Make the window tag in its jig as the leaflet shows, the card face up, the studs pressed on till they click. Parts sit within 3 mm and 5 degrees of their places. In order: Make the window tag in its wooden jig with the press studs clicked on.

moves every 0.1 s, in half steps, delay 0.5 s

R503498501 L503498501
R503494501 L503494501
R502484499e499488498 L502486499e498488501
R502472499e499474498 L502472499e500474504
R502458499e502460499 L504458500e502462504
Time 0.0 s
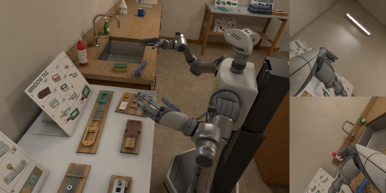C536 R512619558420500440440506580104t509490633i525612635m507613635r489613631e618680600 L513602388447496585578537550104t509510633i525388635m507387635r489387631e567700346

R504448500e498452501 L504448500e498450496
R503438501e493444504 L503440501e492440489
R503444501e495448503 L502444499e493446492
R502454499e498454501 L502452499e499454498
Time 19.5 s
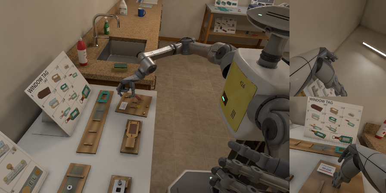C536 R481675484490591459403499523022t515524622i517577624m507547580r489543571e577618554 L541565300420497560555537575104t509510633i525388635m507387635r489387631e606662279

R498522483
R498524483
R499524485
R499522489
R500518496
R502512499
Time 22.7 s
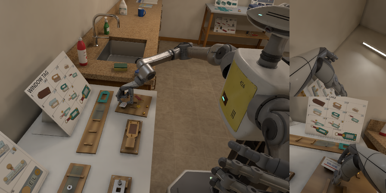C536 R480682479490591459403499523015t516529622i518572623m507547574r489545566e575625551 L541565300420497560555537575104t509510633i525388635m507387635r489387631e606662279

R502482499
R503488501
hold
hold
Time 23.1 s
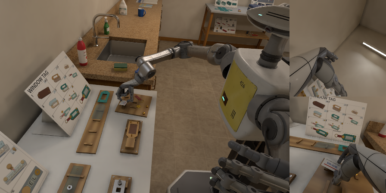C536 R480678479490591459403499523015t516529622i518572623m507547574r489545566e575622552 L541565300420497560555537575104t509510633i525388635m507387635r489387631e606662279

R502500499
R503498496
R508484485503500501500
R514470467504498500500
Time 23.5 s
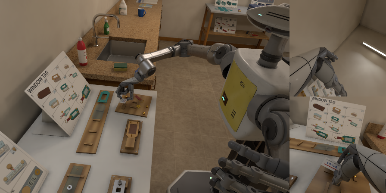C536 R480676479490591459403499523015t516529622i518572623m507547574r489545566e574621552 L541565300420497560555537575104t509510633i525388635m507387635r489387631e606662279

R523470433504496500500
R534478402501494502500
R540492388499492503500
R540500385501492502500e453558450
R540510385513492500500t500503500i500497499m500500499r500500499e431562431
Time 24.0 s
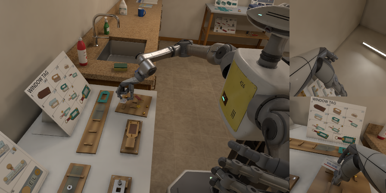C536 R481673476490591461403499523015t516529622i518572623m507547574r489545566e573620552 L541565301420497560555537575104t509510633i525388635m507387635r489387631e606662279

R539514386529492498500t500504500i500496499m500500498
R533518396538494498500m500500498r500501498
R527520411539496497500t501505499i501495499m500500498
R521522438530498497500m500500498r500501498
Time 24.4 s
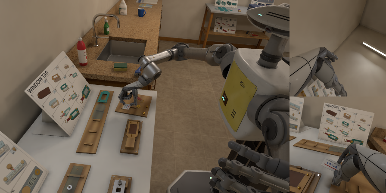C536 R489671452491592461402497517015t516529622i518572623m507547574r489545566e564629545 L541565300420497560555537575104t509510633i525388635m507387635r489387631e606662279

R515520465518498499500
R509512488t501506498i501495498
R504504500t500504499i500496499
Rm500500501r500499501
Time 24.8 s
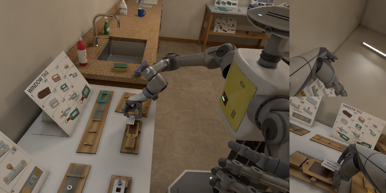C536 R494676434493598482401495513014t516529622i518572623m507548572r489545564e545638525 L541565300420497560555536575104t509510633i525388635m507387635r489387631e606662279

Rm500500502r500499502
R500500500502500499500
R500500500505498497500m500500502
R499502503506498494500
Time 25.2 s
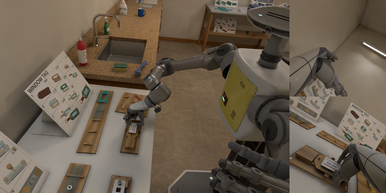C536 R496678430493599489401495512014t516530622i518572624m507548570r489546563e540639518 L541565300420497560555537575104t509510633i525388635m507387635r489387631e606662279

R499506503504498495500
R501508502
R501506502
R501506502
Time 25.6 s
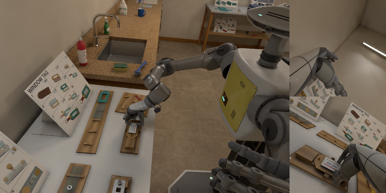C536 R496679430495600492401496511014t516530622i518572624m507547573r489545564e540639518 L541565300420496560555537575104t509510633i525388635m507387635r489387631e606662279

hold
R504502503
R503502501
hold
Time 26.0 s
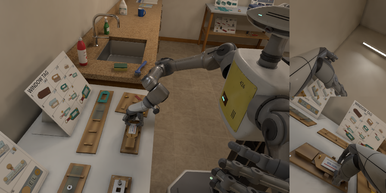C536 R496680430497600493401497510014t516530622i518572624m507547573r489545564e539639517 L541565300420496560555537575104t509510633i525388635m507387635r489387631e606662279

hold
R503502501t501505499i501495499m500500499
Ri501495498m500500498r500500499
Rt501506498r500501498
R501498502500500500500m500500498
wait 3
Rm500501499
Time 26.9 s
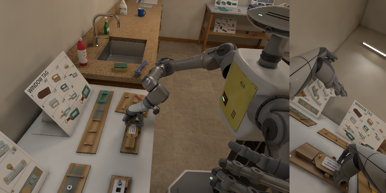C536 R496681430496600493401497511014t516529622i518572624m507548572r489545564e539639517 L541565300420496560555537575104t509510633i525388635m507387635r489387631e606662279

Rt500504499i500496499m500500501r500500501
Rt500499500i500501500m500499505r500498505
Rt499495500i499506500m500498508r500499506
Rt499494500i499507500m500499508r500499506
Rt499494500i499507500m500501505r500499505
Ri500502500r500499503
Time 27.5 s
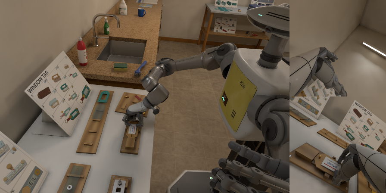C536 R495680430496600493401497511014t516529622i518572623m507548571r489546563e539639517 L541565300420496560555537575104t509510633i525388635m507387635r489387631e606662279

hold
Rt500501500
Rt501505500i500496500
Ri501495500
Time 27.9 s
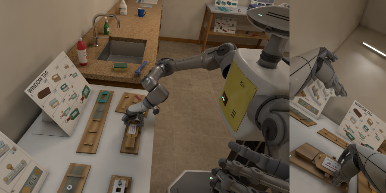C536 R495680430496600493401497511022t515524622i517578623m507546579r489544570e539639517 L541565300420496560555537575104t509510633i525388635m507387635r489387631e606662279

Rt500501500i500498500
Rt500503499i500497499m500500499r500500499
Rt500500501i500499500m500499500r499500500
Rt500501500r499500500
Rt500504499i501496499m500500498r500500498
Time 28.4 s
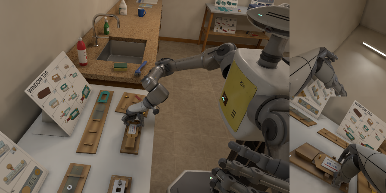C536 R495680430496600493401497511018t516527622i518575623m507547580r489543571e539639517 L541565300420496560555537575104t509510633i525388635m507387635r489387631e606662279

Rt500499500i500501500m500500501r501500500
hold
R503498501
R503492501
R504482503
R504474503
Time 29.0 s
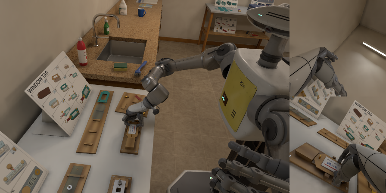C536 R495680430496600493401497511014t516530621i518572623m507547579r489543570e539639517 L541565300420496560555537575104t509510633i525388635m507387635r489387631e606662279

R501470502
R501474502
R501480502
R501488502
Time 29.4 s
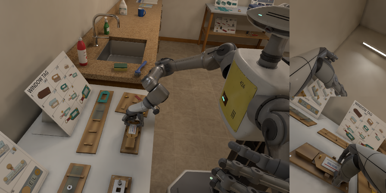C536 R496680429496600493401497511018t516527622i518575623m507547581r490543571e539638517 L541565300420496560555537575104t509510633i525388635m507387635r489387631e606662279

hold
hold
R503508501t500499500i500501500
R503518501t499496500i499504500
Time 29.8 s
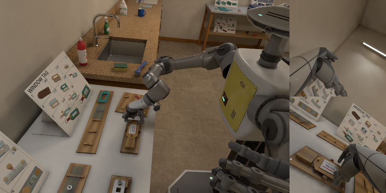C536 R496674430496600493401497511018t516527622i518575623m507547581r490543571e537636517 L541565300420496560555537575104t509510633i525388635m507387635r489387631e606662279

R503526501i499503500
R502526504
R502522504
R502516504
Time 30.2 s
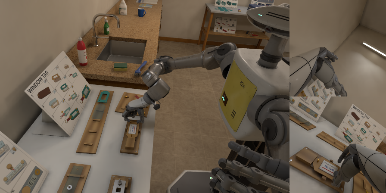C536 R496674430496600493401497511018t516527622i518575623m507547581r490543571e537635517 L541565300420496560555537575104t509510633i525388635m507387635r489387631e606662279

R503508501
R503504501e505510497
hold
R501502502
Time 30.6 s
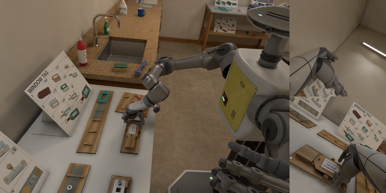C536 R496679430497600493401497511023t515523622i517578623m507547581r490543571e538638517 L541565300420497560555537575104t509510633i525388635m507387635r489387631e606662279

hold
Rt500503500i500497500
Rt500501500i500499500m500500499
Rt500505500i500496499m500500497r500500498
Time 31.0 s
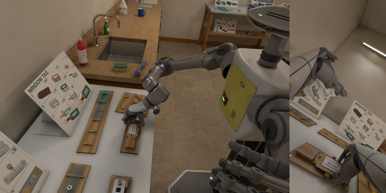C536 R496681430496600493401497511023t515523622i517578623m507547581r490543571e539639517 L541565300420496560555537575104t509510633i525388635m507387635r489387631e606662279

Rt500505500i500496499m500500496r500500497
Rt500505500r500500497
R501498502t500504500i500496500m500500497r500500497
R501492502t500498501i500502501m500500503r500500503
hold
R504494503
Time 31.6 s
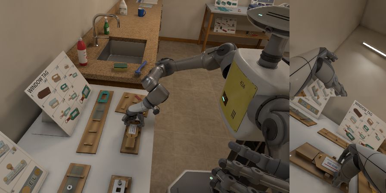C536 R496681429496600493401497511018t516527621i517574623m507547578r490543569e539639517 L541565300420496560555537575104t509510633i525388635m507387635r489387631e606662279

hold
hold
R501494502
R498488501
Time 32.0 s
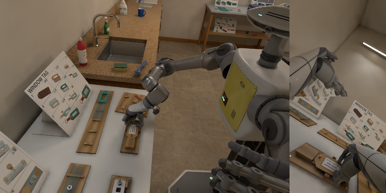C536 R495680430496600493401497511016t516528622i518574623m507546579r490543570e539639517 L541565300420496560555537575104t509510633i525388635m507387635r489387631e606662279

R498478501
R501472502
R504474503
R502482504
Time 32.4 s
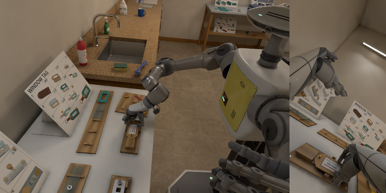C536 R496680430496600493401497511018t516527622i518575623m507547580r490543571e539638517 L541565300420496560555537575104t509510633i525388635m507387635r489387631e606662279

R501490502
hold
hold
R501498502
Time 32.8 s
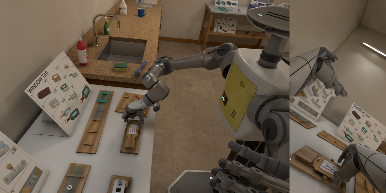C536 R496675430496600493401497510018t516527622i518575623m507547580r490543571e537636517 L541565300420496560555537575104t509510633i525388635m507387635r489387631e606662279

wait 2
R489486513494500501500t499496500i499504500
R473476526485500501500t499493500i499507500
R454476541467500502500t499491502i499509502
R441482555452500503500e578504581
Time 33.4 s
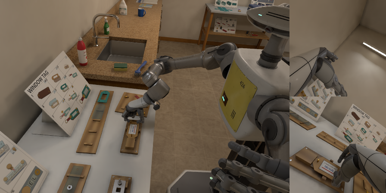C536 R495674430496600493401497511018t516527622i518575623m507547580r490543571e537635517 L541565300420496560555537575104t509510633i525388635m507387635r489387631e606662279

R430488565444500505500
R425492568446500506500
R413496570463502507500
R404498570
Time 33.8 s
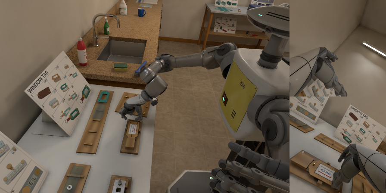C536 R488670434496597478401498511030t514519623i517583625m507547580r490543571e541633524 L541565300420496560555537575104t509510633i525388635m507387635r489387631e606662279

R402500567509504500500
R405502560530504497500
R412508552537502496500
R424514545530502497500
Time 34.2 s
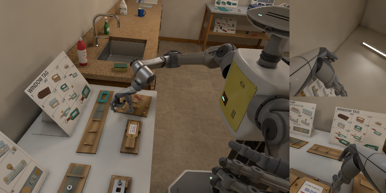C536 R474668445493587451401499511032t514517624i516584625m507547580r490543571e555633537 L541565301420497560555537575104t509510633i525388635m507387635r489387631e606662279

R446518534518502499500
R470520521
R490514510e496512488
R497504504
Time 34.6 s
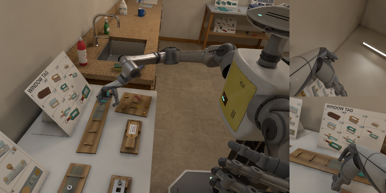C536 R455670458494593464401499512032t514517624i516584625m507547580r490543571e546626533 L541565300420497560555537575104t509510633i525388635m507387635r489387631e606662279

hold
hold
hold
hold
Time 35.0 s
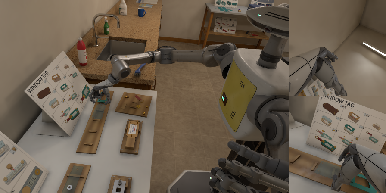C536 R446673463495596471401499513032t514517624i516584625m507547580r490543571e543626530 L541565300420497560555537575104t509510633i525388635m507387635r489387631e606662279

R501510493
R501520486
R499528482
R498530483
R500530487
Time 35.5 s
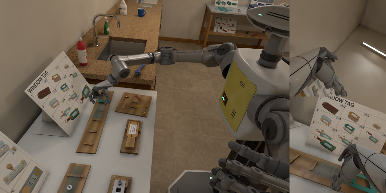C536 R446673463495596472401498513032t514517624i516584625m507547580r490543571e543626530 L541565300420497560555537575104t509510633i525388635m507387635r489387631e607662280

R501524490
R502518495
R501512497
R503508501
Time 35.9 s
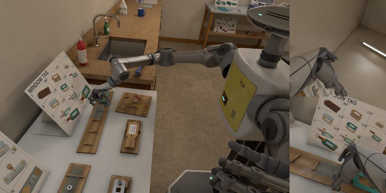C536 R446678460495596472401498513032t514517624i516584625m507547580r490543571e541629527 L541565300420497560555537575104t509510633i525388635m507387635r489387631e607662280

R503504501502500499500
hold
hold
hold
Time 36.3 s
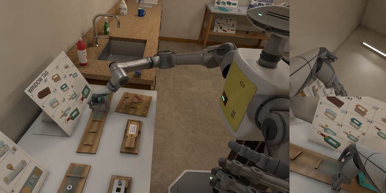C536 R445683458495596472401498513032t514517624i516584625m507547580r490543571e541631525 L541565300420497560555537575104t509510633i525388635m507387635r489387631e607662280

Rt500503500i500497500
Rt500506499i500494499m500500497r500500497
Rt500505499
Rt500504499m500500496r500500497
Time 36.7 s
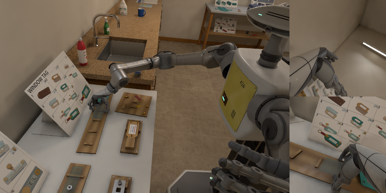C536 R446684458495596472401499513032t514517624i516584625m507547580r490543571e541631525 L541565300420497560555537575104t509510633i525388635m507387635r489387631e607662280

R501498502t500504500m500500497r500500497
Rm500500497r500500497
Rt500503499m500500497r500500497
Rt500503499m500500497r500500497
R503498501
R503496501i501497499m500501497r499501498
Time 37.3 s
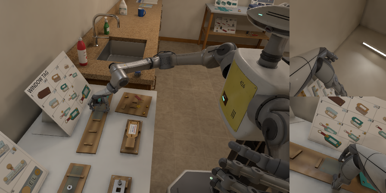C536 R446683458495596472401499513029t514520623i516581625m507547576r490543568e541631525 L541565300420496560555537575104t509510633i525388635m507387635r489387631e607662280

hold
R501492502
R503488501r500502499
R503482501
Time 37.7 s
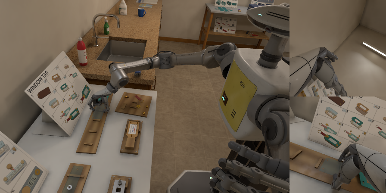C536 R446683458495596472401499513028t515520623i516581625m507547572r490544563e541631525 L541565300420497560555537575104t509510633i525388635m507387635r489387631e606662280

R503480501t500505498i500495498
R501474502t500505498
R503474501
R503478501t501506499
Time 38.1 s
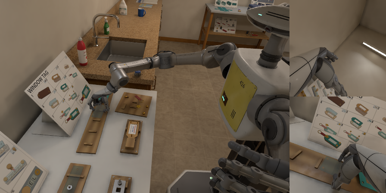C536 R446682458495596472401499513028t515520623i517581624m507548570r489545562e541630525 L541565300420497560555537575104t509510633i525388635m507387635r489387631e607662280

R501486502
R501492502
hold
hold
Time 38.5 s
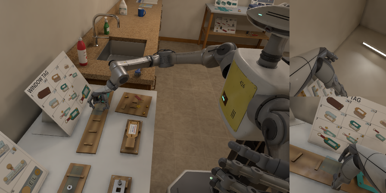C536 R446677458495596472401499513028t515520622i516581624m507548570r489546562e540628526 L541565300420497560555537575104t509510633i525388635m507387635r489387631e607662280

R508488498500510500500
R515480494500524500500e497504495
R526476486500542500500e493510488
R535480481498556501500
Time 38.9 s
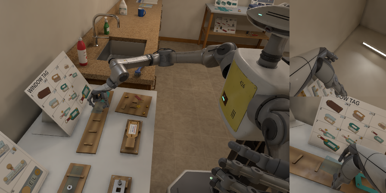C536 R446676458495596472401499513028t515520622i516581624m507548570r489546562e540627526 L541565300420497560555537575104t509510633i525388635m507387635r489387631e607662280

R542482477496564502500
R546486475495566503500
R548490474496566505500e473516453
R549492473494566506500e461492453
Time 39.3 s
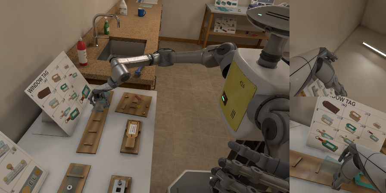C536 R449673457489596473406499533028t515521622i516581624m507548570r489546562e540628526 L541565300420497560555537575104t509510633i525388635m507387635r489387631e607662279

R551494472495566507500e451470451
R551494472495566507500e446464443
R552496470497566506500e445466432
R553498467498566505500e431428423
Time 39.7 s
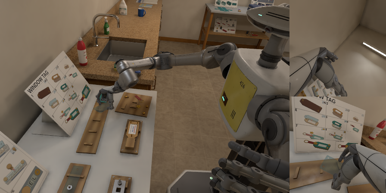C536 R456671453477594476427499568028t515521622i516581624m507548570r489546562e536632519 L541565300420496560555537575104t509510633i525388635m507387635r489387631e606662279

R551500468500564504500e422384410
R548498472502566504500e428372400
R549496473500568500500e446396395
R549496473500568496500e464430404
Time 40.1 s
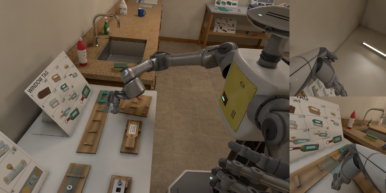C536 R466670447462591486465500594028t515521622i516581624m507548570r489546562e527626509 L541565300420496560555537575104t509510633i525388635m507387635r489387631e606662279

R547496473498568492500e477458415
R546500471497568490500e485476426
R544502472493566488500e490484439
R543502475492564486500e493482454
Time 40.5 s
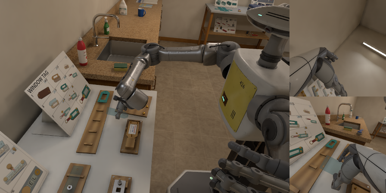C536 R475670441455589505511500599028t515521622i516581624m507548570r489546562e513604491 L541566300420496560555536575104t509510633i525388635m507387635r489387631e606662279

R543502475488566486500e496480471
R540502476487566489500e498480483
R538504477485564490500e500484500
R539506479484564491500e501494515 Le497502499
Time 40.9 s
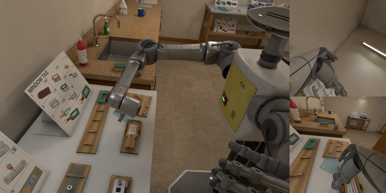C536 R485670436466591522555500584028t515521622i516581624m507548570r489546562e510597477 L541565300420497560555537575104t509510633i525388635m507387635r489387631e607662279

R537508480483566493500e504514532
R533506482484566495500
R531512486486562496500
R525512487490554499500
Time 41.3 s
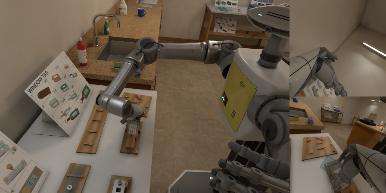C536 R493671431484595526586500551028t515521622i516581624m507548570r489546562e509593473 L541565300420497560555537575104t509510633i525388635m507387635r489387631e607662279

R516512491493540499500
R509512495496526500500
hold
hold
